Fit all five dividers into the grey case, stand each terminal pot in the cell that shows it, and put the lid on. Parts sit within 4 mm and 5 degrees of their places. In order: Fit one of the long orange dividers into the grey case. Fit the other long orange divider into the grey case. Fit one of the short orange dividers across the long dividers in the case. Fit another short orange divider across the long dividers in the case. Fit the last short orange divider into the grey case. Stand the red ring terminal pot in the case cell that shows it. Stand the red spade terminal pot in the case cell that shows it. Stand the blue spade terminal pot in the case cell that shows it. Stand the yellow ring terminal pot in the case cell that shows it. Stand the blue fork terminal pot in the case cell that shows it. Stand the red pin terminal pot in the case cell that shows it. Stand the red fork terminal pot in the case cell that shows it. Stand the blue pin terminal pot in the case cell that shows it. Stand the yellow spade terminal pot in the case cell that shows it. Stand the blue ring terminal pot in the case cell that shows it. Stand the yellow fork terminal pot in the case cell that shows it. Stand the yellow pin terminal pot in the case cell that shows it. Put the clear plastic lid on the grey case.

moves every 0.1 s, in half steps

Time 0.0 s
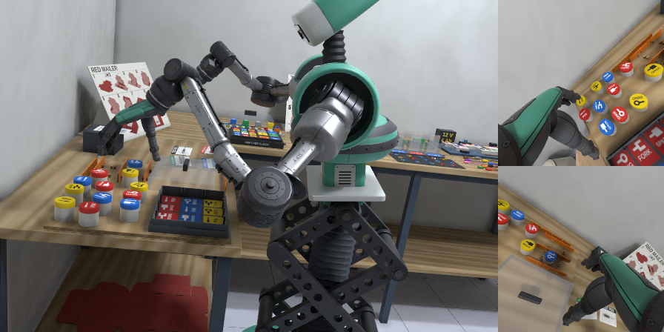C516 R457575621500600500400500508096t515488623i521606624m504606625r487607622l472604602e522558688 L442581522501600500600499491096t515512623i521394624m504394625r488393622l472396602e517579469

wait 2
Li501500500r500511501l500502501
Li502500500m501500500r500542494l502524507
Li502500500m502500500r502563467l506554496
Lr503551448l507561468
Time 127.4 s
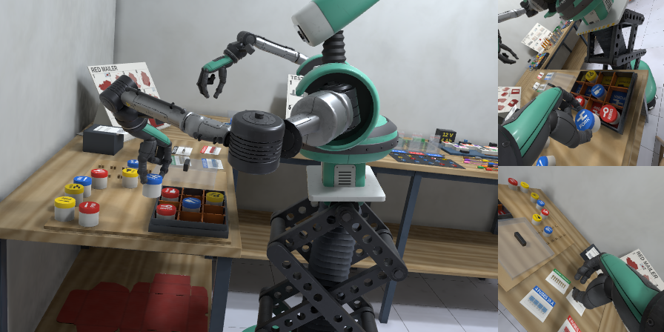C516 R476564667500600500406500466016t515531624i524562625m506562625r490540566l478539559e576534702 L458593522499600500443499418025t515481625i515427625m507456564r491459558l479460552e509551462

L609500486
L601506487
L579512489r500499499l500499499
L550514492
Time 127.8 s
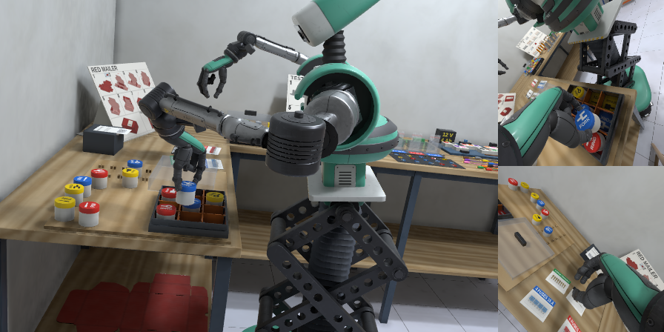C516 R476564667499600500406500466016t515531624i524562625m506562625r490540566l478539559e576534702 L477595519499600500442499419025t515481625i515427625m507455563r490458557l478458551e525547452

L527514496
L511508498
L504504500499500497500
L503502499
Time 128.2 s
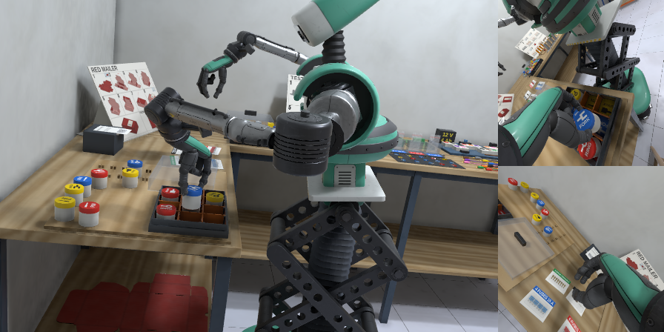C516 R476564667500600500406500466016t515531624i524562625m506562625r490540566l478539559e576534702 L480597519500600500442500418025t515481625i515427625m507455563r490458556l478458551e528546451

hold
hold
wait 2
L501508503
L501520503
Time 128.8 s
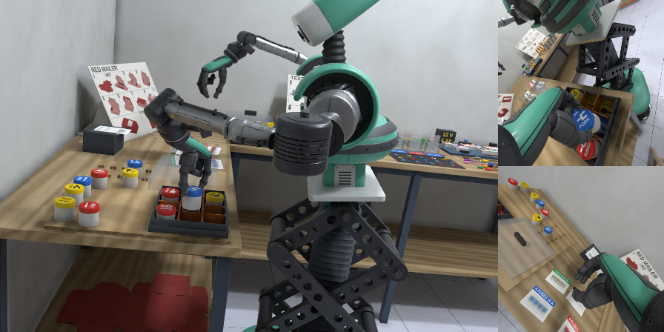C516 R476564667499600500406500466016t515531624i524562625m506562625r490540566l478539559e576534702 L480597519500600500442500418025t515481625i515427625m507455563r490458556l478458551e528546451

L502532501
L500540500
L500540500
L500536500
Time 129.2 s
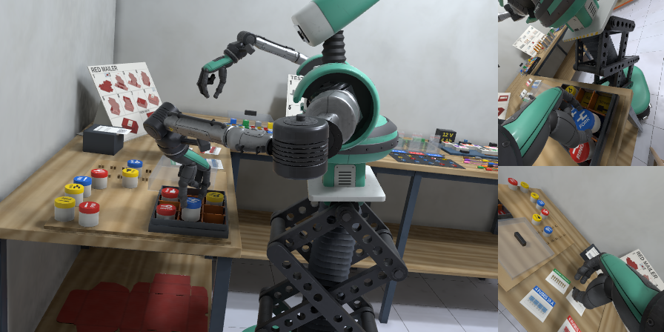C516 R476564667499600500406500466016t515531624i524562625m506562625r490540566l478539559e576534702 L480605519501600500442500419025t515481625i515427625m507455563r490458556l478458551e528548451

L500528500e501498498
L500520500
L500510500
hold
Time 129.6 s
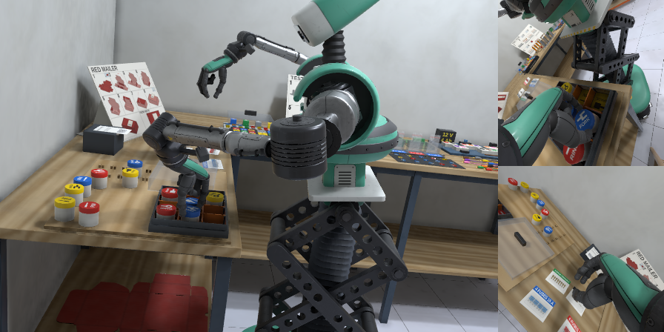C516 R476564667499600500406500466016t515531624i524562625m506562625r490540566l478539559e576534702 L480610519500600500442500419025t515481625i515427625m507455563r490458556l478458551e527548452

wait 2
Lt501494499i501506499
Lt499500500i500501500
Lt500501500i500499500
Lt500502500i500498500
Lt500502500i500498500
Lt500503500i500497500
Lt500506500i500493500m500501504r500500503l500501503
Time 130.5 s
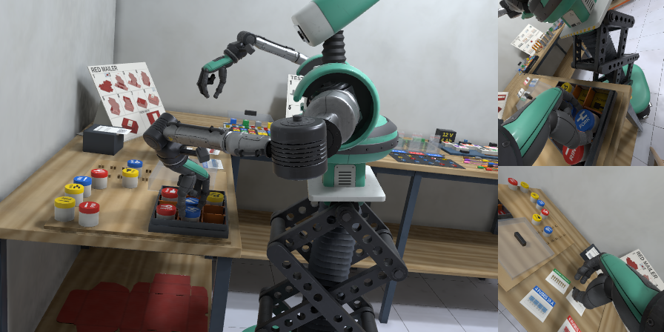C516 R476564667499600500406500466016t515531624i524562625m506562625r490540566l478539559e576534702 L480610519500600500442500419030t515485625i515424625m507455563r490458556l478458551e527548451

Lt500504500m500501506r500501504
Lm500500506r500503505l501502506
Lm500500506r500501505l500501503
L500490500m500500506r500500504l500500503
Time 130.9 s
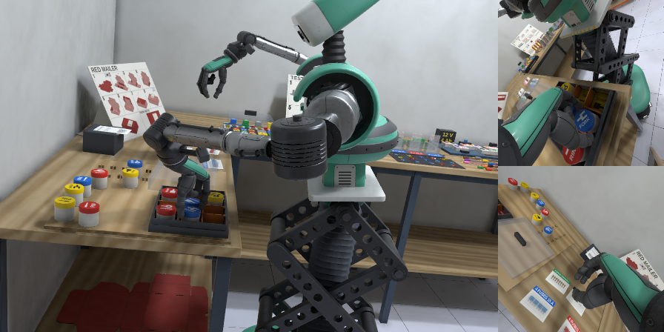C516 R476564667499600500406500466016t515531624i524562625m506562625r490540566l478539559e576534702 L480610519500600500442500419037t515489625i515418625m507456570r490460562l478460556e527548451

L500474500r500499503l500500502
L496462500r500500502
L488458500500496500500r500500502
L466462495500492500500l501500501
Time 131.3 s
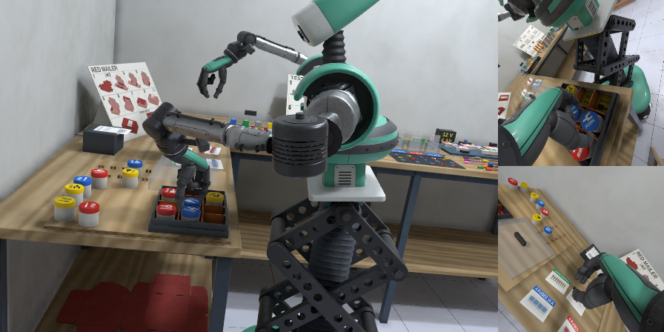C516 R476564667499600500406500466016t515531624i524562625m506562625r490540566l478539559e576534702 L479603519500600500443500418037t515489625i515418625m507456574r490460565l478460558e527547451

L434472488500486500500r500500501
L410482485500482500500l500501501
L398490485502480501500l500501501
L395494482502480501500e443510533
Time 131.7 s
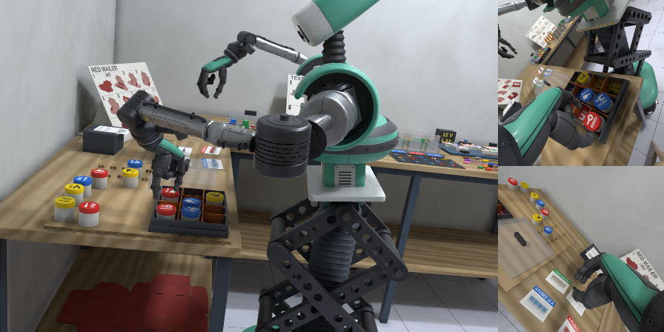C516 R476564667499600500406500466016t515531624i524562625m506562625r490540566l478539559e576534702 L462599516500600500453500412037t515489625i515418625m507456574r490460566l478461559e519550455

L393498481500480500500e440506538
L395500482499480502500
L394506484499478502500
L398508485499480502500
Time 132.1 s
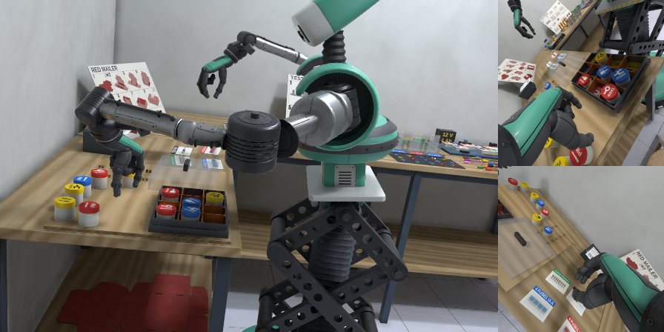C516 R476564667499600500406500466016t515531624i524562625m506562625r490540566l478539559e576534702 L440599513501600501467501406037t515489625i515418625m507456574r490460566l479461560e506552465

L408512484499482502500
L428514487499486502500
L455516492499490502500
L476512497500494504500
